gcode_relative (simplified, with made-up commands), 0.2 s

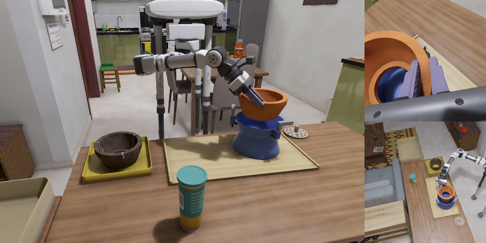R 846 168 243, 42 64 -65, 84 -54 1, 16. Camera 1551 -208 533, -89 12 -44, 14 99 0

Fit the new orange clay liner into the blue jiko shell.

G91 G1 X0.3 Y4.7 Z-9.0 A0.1 B-0.1 C0.6 S0.0
